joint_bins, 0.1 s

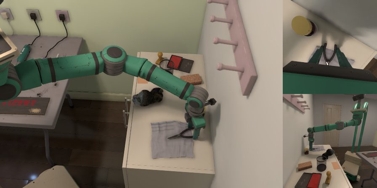R joints 10 82 98 57 -84 -76 -44, 668 -460 18, 6 -2 -100, -42 -91 0, 56. Camera 24 -846 1160, 41 49 -77, 76 -65 -1

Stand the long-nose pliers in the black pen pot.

127 132 129 132 125 127 126 92
